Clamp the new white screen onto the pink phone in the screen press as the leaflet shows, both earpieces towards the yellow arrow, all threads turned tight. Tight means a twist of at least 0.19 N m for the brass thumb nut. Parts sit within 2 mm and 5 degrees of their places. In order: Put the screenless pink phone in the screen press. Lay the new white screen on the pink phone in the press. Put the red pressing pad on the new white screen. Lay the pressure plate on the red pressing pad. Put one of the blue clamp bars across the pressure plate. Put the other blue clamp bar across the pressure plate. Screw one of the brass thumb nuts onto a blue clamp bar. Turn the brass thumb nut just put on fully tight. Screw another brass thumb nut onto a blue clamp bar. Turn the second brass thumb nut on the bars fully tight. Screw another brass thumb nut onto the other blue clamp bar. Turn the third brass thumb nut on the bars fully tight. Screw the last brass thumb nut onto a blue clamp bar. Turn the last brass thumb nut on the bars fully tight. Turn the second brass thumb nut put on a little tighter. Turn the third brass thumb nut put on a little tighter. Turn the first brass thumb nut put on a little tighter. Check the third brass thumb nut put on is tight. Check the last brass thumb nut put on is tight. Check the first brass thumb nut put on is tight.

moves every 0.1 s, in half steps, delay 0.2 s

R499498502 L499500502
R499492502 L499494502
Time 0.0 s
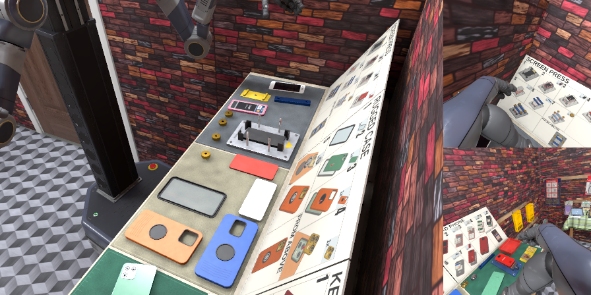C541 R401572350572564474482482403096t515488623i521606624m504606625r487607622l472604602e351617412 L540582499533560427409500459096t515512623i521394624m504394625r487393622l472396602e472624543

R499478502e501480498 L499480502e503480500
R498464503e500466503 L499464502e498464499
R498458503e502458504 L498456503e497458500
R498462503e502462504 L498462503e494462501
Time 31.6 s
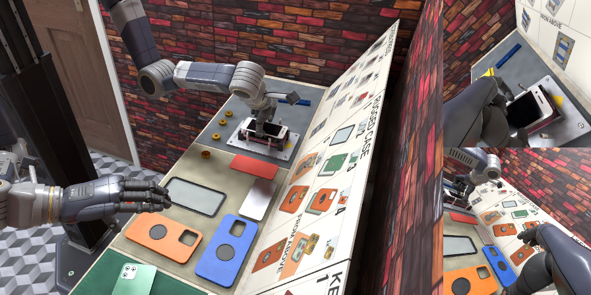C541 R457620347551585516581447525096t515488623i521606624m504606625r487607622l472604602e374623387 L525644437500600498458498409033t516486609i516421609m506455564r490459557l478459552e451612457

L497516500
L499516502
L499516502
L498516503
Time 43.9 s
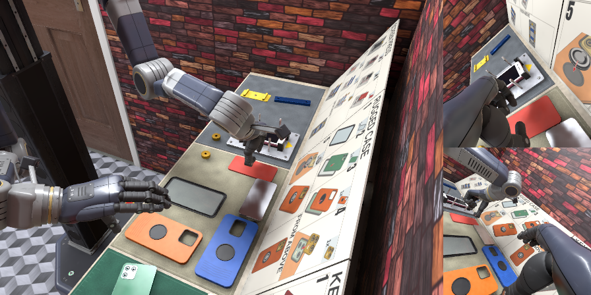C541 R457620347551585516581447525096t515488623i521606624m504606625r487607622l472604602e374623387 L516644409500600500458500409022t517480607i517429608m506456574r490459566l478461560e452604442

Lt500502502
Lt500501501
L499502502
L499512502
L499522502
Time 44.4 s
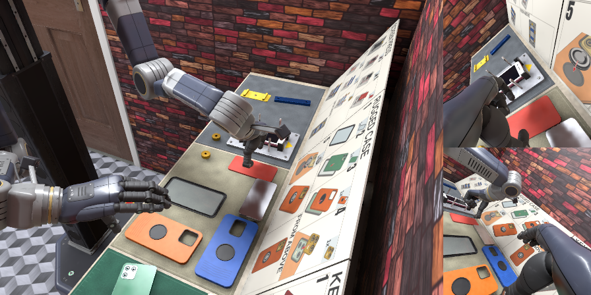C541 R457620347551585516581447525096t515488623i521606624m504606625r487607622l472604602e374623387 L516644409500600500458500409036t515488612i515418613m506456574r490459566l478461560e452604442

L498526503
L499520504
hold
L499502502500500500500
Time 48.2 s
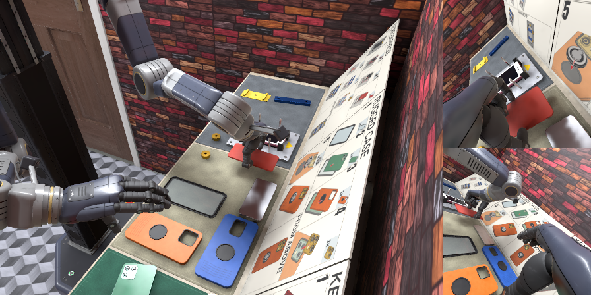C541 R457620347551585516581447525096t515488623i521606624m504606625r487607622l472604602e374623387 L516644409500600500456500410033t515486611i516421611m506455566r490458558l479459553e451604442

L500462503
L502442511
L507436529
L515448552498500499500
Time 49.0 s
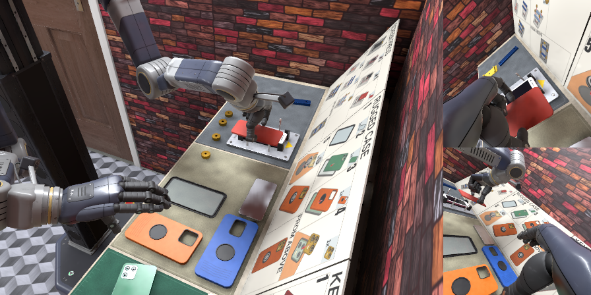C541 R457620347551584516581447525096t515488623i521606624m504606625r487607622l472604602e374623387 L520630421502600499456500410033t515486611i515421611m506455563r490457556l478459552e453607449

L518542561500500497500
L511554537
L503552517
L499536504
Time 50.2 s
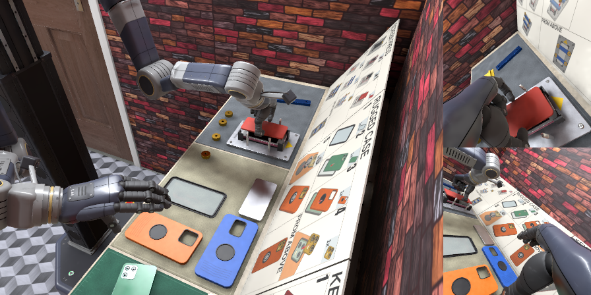C541 R457620347551585516581447525096t515488623i521606624m504606625r487607622l472604602e374623387 L525643437505600498457500410033t515486611i515421611m506455563r490457556l478459552e449613458

L499512502
L498512503
L499508502
hold
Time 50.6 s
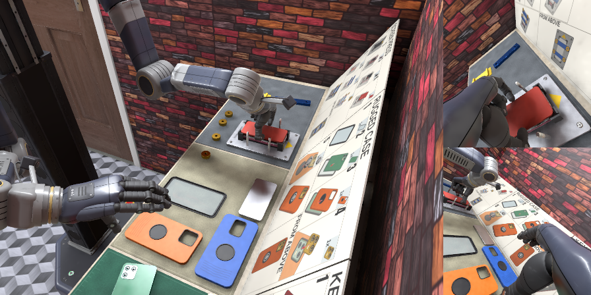C541 R457620347551585516581447525096t515488623i521606624m504606625r487607622l472604602e374623387 L525647437504600498457500410033t515486611i515421611m506455563r490457556l478459552e449614458

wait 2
Lt500495499i501505499
Lt501500500i500501500
Lt500502503i500498503
Lt500502504i500497505
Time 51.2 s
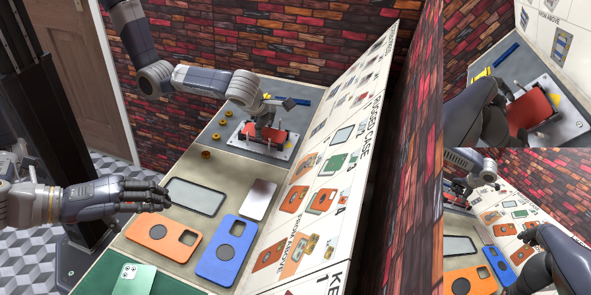C541 R457620347551585516581447525096t515488623i521606624m504606625r487607622l472604602e374623387 L525648437504600498457500410033t515486611i516421611m506455563r490457556l478459552e449614458

Lt500504507i500494508m500500501r500500501l500500501
Lt500506509i500496508m500501505r500502504
Lt500506507i500497506m500502507r500501504l501502505
Li500496504m500501508r500502506l500501504
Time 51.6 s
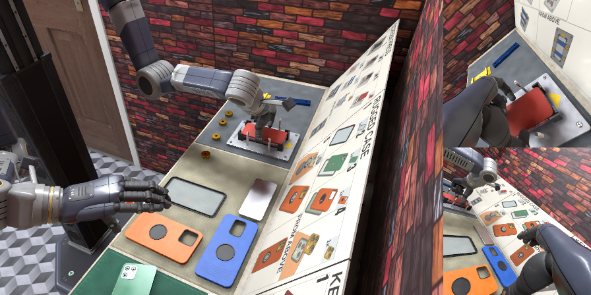C541 R457620347551585516581447525096t515488623i521606624m504606625r487607622l472604602e374623387 L525648437505600498457500410039t515489616i515416618m506455564r490457557l478459552e449614458

Lm500500506r500500504
Ll500500502
L499490502t500501500m500500502r500500502
L499472502l501500502
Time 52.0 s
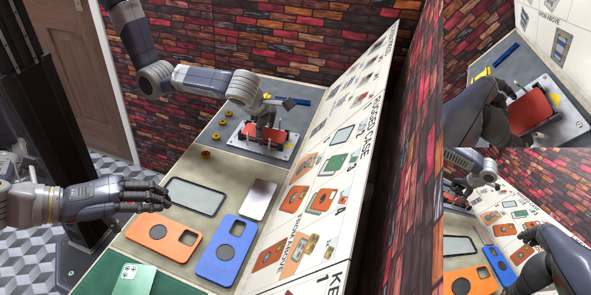C541 R457620347551585516581447525096t515488623i521606624m504606625r487607622l472604602e374623387 L525648437505600498457500410045t515494622i515411623m506457573r490459563l478460556e449614458

L499456502
L497448500r500501501
L497450500r500501501l500501501
L499458502t499500500
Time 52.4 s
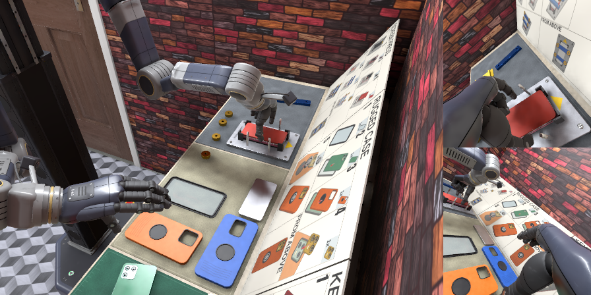C541 R457620347551585516581447525096t515488623i521606624m504606625r487607622l472604602e374623387 L525641437505600498457500410046t515495622i515411623m506457574r490459565l479460558e450613457

L500470503r500500501
Ll500500501
Lt499500500
hold
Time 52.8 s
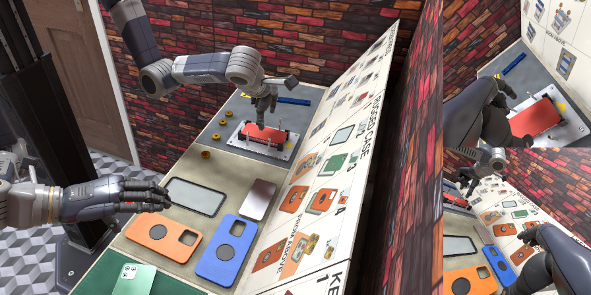C541 R457620347551585516581447525096t515488623i521606624m504606625r487607622l472604602e374623387 L525633437505600498457500410046t515495622i515411623m506457574r490460566l478461559e452611456

hold
hold
L493482483496508495500t501499498i500504494
L489468460492520490500t501496493i500505492
L483468437490534483500i500504492
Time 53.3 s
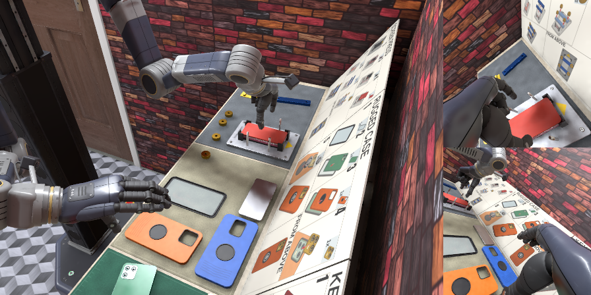C541 R457620347551585516581447525096t515488623i521606624m504606625r487607622l472604602e374623387 L525633437505600498457500410046t514495622i515411623m506457574r490460566l478461560e452611456

L479476422488546475500t500495496i499501500
L480484420489552473500t500493498i500506499m500500499r500500498l501500499
L481488426496556475500t500498499i500502500m499500500r499500500l501500500
L485492431502560480500t501495498i501506497m500500499r500500499l500500499
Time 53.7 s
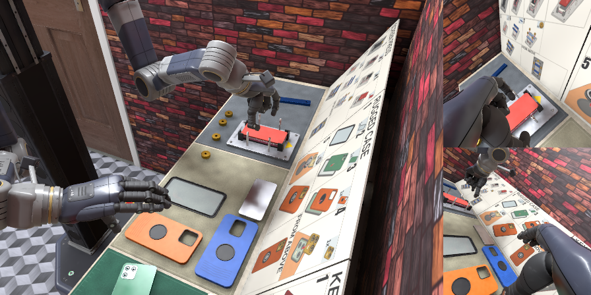C541 R456620347551585516581447525096t515488623i521606624m504606625r487607622l472604602e374623387 L522626419519597486429504429036t515488616i515417617m506457574r490460566l478461560e446615458

L486496436507560483500t501493499i501507498m500500497r500500497l500500497
L488500438510560485500t501491499i501509498
L488502438514560490500t499504498i499495499m500500502r500500501l500500501
L489508436519560497500m500500503r500500502l500500502
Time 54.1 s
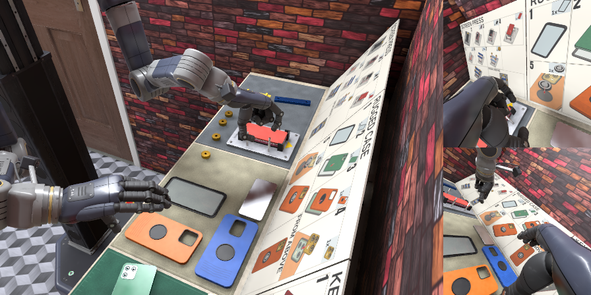C541 R457620347551585516581447525096t515488623i521606624m504606625r487607622l472604602e373623387 L519625404524595481407517468025t516481614i516426614m506457571r490460563l479461557e441618463

L488518433522560503500
L489534432525556510500r500500501
L493552434526552516500r500500501
L494570449522544520500
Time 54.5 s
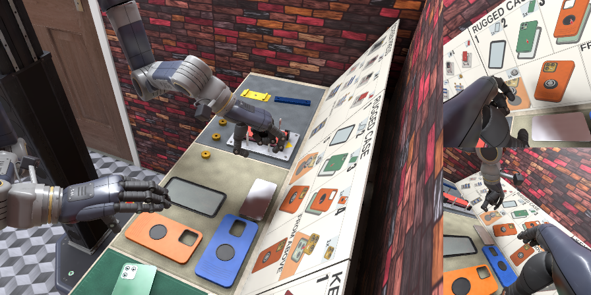C541 R457620347551585516581447525096t515488623i521606624m504606625r487607622l472604602e373623387 L517630389515598488402516515035t515488612i515418613m506457574r490460565l478461559e445616461

L497582469518536520500
L499574487511522512500
L500554500
L497530505
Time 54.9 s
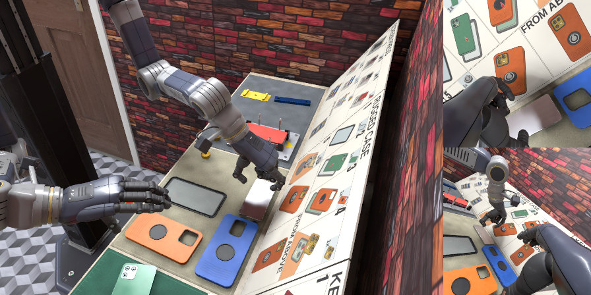C541 R457620347551585516581447525096t515488623i521606624m504606625r487607622l472604602e374623387 L516646381500600500409500542036t515488612i515418613m506457574r490460566l478461559e450613457

hold
hold
L502498501
hold
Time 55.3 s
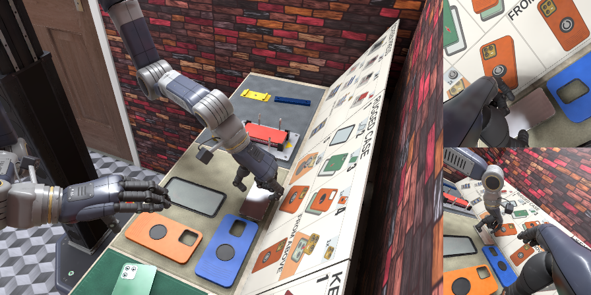C541 R457620347551585516581447525096t515488623i521606624m504606625r487607622l472604602e374623387 L515650382500600500409500542036t515488612i515418613m506457574r490460566l478461559e449614458

L500500503
L502510501
L503522500500502500500
L500526500
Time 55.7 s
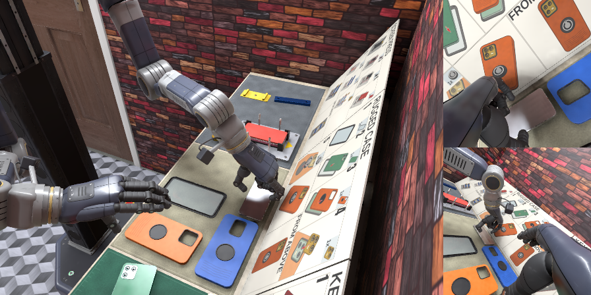C541 R457620347551585516581447525096t515488623i521606624m504606625r487607622l472604602e374623387 L516650382500600500409500542036t515488612i515418613m506457574r490460566l478461559e449614458

L499522502
L499512502
hold
Lt501500500
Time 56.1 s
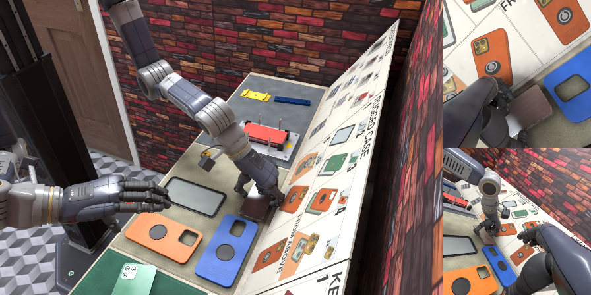C541 R456620347551585516581447525096t515488623i521606624m504606625r487607622l472604602e374623387 L516655381500600500409500543036t515489612i515418613m506457574r490460566l478461559e449614458

hold
Lt501497500i501502500
Lt501491499i501508499m500500498r500500498l501500499
Lt501486498i502513497m500500497r500500497l501500497
Lt501484498i502515497m500500497
L498502503t501485498m500500497r500500497
L498494503i502514497m500500497r500500497l500500498
L498482503m500500497l500500498
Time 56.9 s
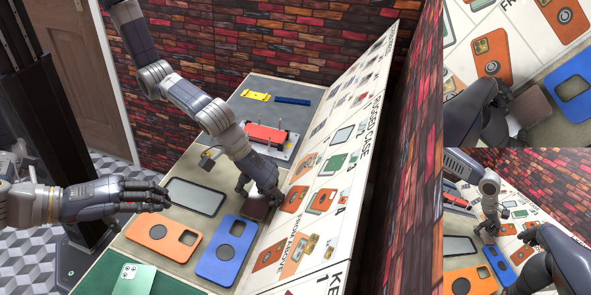C541 R457620347551585516581447525096t515488623i521606624m504606625r487607622l472604602e373623387 L516655381500600500409500542034t515487611i515420612m506457571r490460563l479461556e449614458

L499468502m500500497r500500497l500499498
L499458502
L499452502t501487497m500500497r500499497l500499498
L499458502
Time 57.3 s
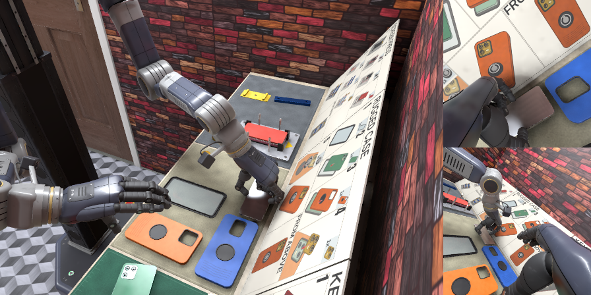C541 R457620347551585516581447525096t515488623i521606624m504606625r487607622l472604602e373623387 L516651381500600500409500542031t515485612i515421612m506457568r490460560l479460554e449613457

L499476502m500500497l500499498
L499490502m500499498r499499498l500499498
L499496502
hold
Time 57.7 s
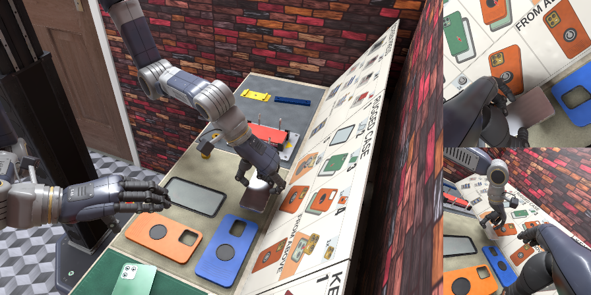C541 R457620347551585516581447525096t515488623i521606624m504606625r487607622l472604602e374623387 L516644381500600500409500542031t516485612i515421613m506456564r490459557l478459552e450613457

L499492502500498500500m500499499r500498499
L500468507499488502500
L501444516497478500500
L503438531498472499500
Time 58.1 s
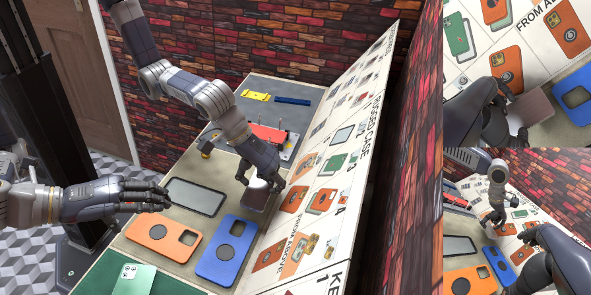C541 R457620347551585516581447525096t515488623i521606624m504606625r487607622l472604602e374623387 L516643382500600500409500541032t516485612i515421613m506455563r490458556l478458551e451612456

L505448545499468502500
L507462549499464502500
L509474550498464499500
L507484546498466499500
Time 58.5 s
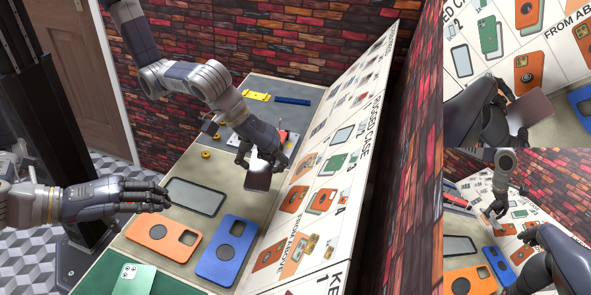C541 R457620347551585516581447525096t515488623i521606624m504606625r487607622l472604602e374623387 L517631388499600498402500519032t516485612i515421613m506455563r490457556l478458551e451611455

L506490543499464502500
L505492542499464502500
L504494539498466499500
L504498539498466499500
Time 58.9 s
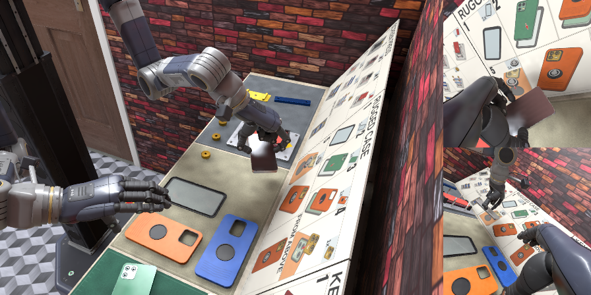C541 R457620347551585516581447525096t515488623i521606624m504606625r487607622l472604602e374623387 L519628398500600497400500492032t516485612i515421613m506455563r490457556l478458551e450612455

L505498538498464499500
L505498538498464499500
L504498537498466499500
L504498537500466500500
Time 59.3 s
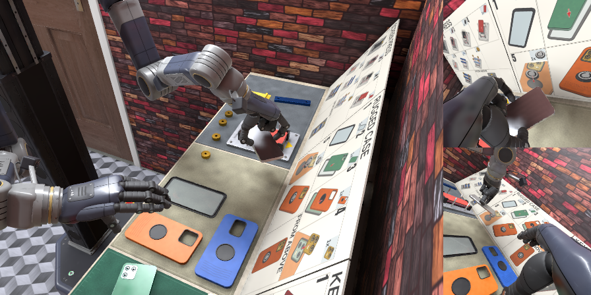C541 R457620347551585516581447525096t515488623i521606624m504606625r487607622l472604602e374623387 L520628406502600495406500466032t516485612i515421613m506455563r490457556l478458551e450612455

L505498538500466500500
L506498541498466499500
L505498542498464499500
L504498547498464499500
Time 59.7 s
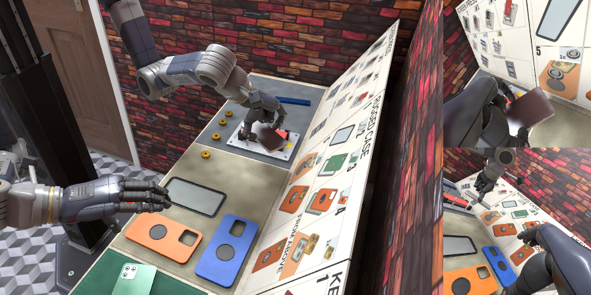C541 R457620347551585516581447525096t515488623i521606624m504606625r487607622l472604602e374623387 L521628414504600495418500443032t516485612i515421613m506455563r490457556l478458551e450612454

L506500551498466499500
L509504557498466499500
L509508565500464497500
L509526565500468497500
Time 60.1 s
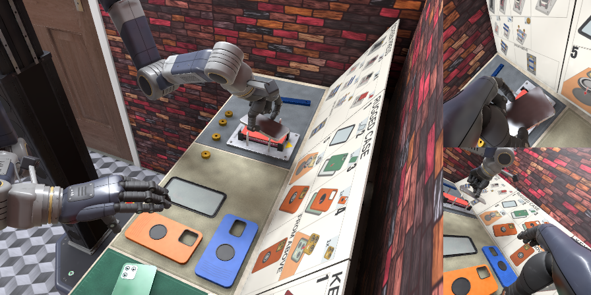C541 R457620347551585516581447525096t515488623i521606624m504606625r487607622l472604602e374623387 L523628424506600495436500423032t516485612i515421613m506455563r490457556l478458551e451612455

L508546559500472500500
L504554537500484500500
L500550514
L499530502
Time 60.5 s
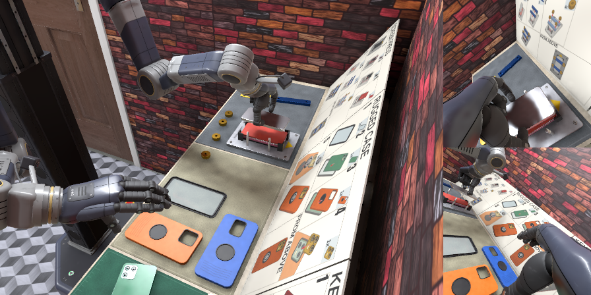C541 R457620347551585516581447525096t515488623i521606624m504606625r487607622l472604602e374623387 L525636437508600496455500411032t516485612i515421613m506455563r490457556l478458551e449614459

hold
hold
hold
L497506500
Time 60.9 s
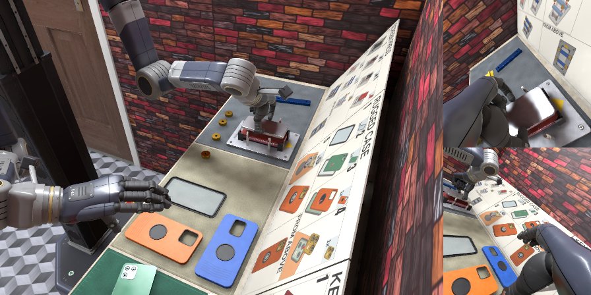C541 R457620347551585516581447525096t515488623i521606624m504606625r487607622l472604602e374623387 L525641438508600496456500410032t516485612i515421613m506455563r490457556l478458551e448615460

L496516499
L496518499
L497514500
hold
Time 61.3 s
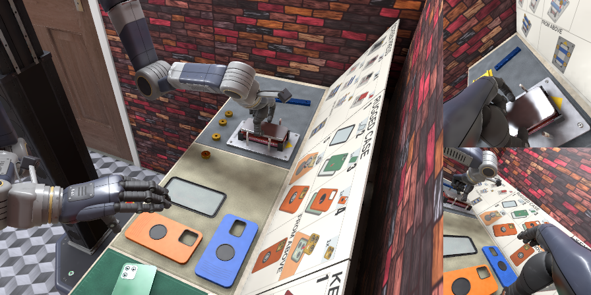C541 R457620347551585516581447525096t515488623i521606624m504606625r487607622l472604602e374623387 L525644437508600496455500410032t516485612i515421613m506455563r490457556l478458551e448615460

hold
L499498502
hold
L499500502t499490498i501510498
Lt500497499i501503499
Lt500501501i500499501
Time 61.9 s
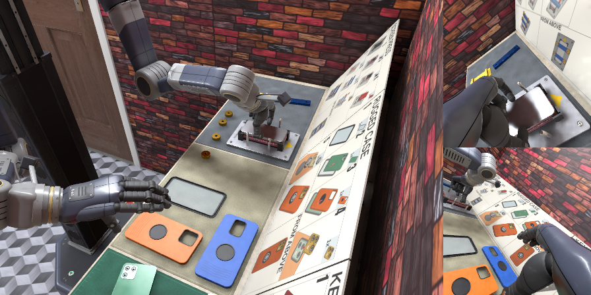C541 R457620347551585516581447525096t515488623i521606624m504606625r487607622l472604602e374623387 L525645437508600496455500410032t515485612i515421613m506455563r490457556l478458551e447615460

Lt500502503i500498504
Lt500503506i500498506
Lt500504508i500498507
Lt500505507i500496507m500501505r500502504l500501504
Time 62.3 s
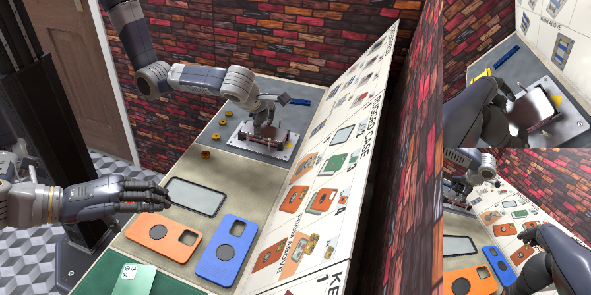C541 R457620347551585516581447525096t515488623i521606624m504606625r487607622l472604602e374623387 L525645437509600496456500410035t515487615i515419616m506455563r490457556l478458551e447615460

Lt500505505i500494506m500502507l500501503
Li500494503m500501508r500502507l501502506
Li500497500m500500506r500500504l500500503
L499494502t500502500m500500505r500500503l500500503
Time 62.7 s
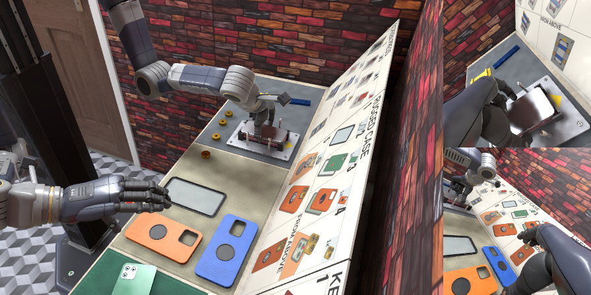C541 R457620347551585516581447525096t515488623i521606624m504606625r487607622l472604602e373623387 L525645437508600496455500410044t515493622i515412624m506457569r490459560l478460554e447615460

L499472502r500500502l500500502
L499450502t499502500r500500502
L499442502r500500502
L499450502t500501500r500500502l501500501
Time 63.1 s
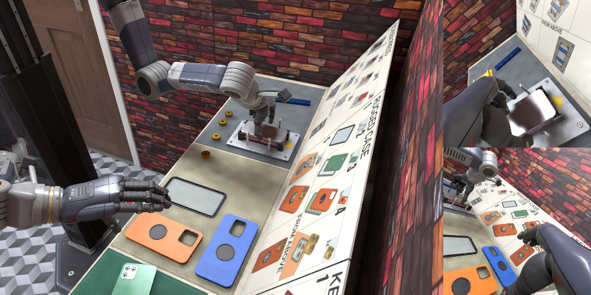C541 R457620347551585516581447525096t515488623i521606624m504606625r487607622l472604602e373623387 L525640437509600496456500410046t515495622i515411623m506457574r490459564l478460558e448614459

L499470502
Lr500501501
Lt499500500l500501501
hold
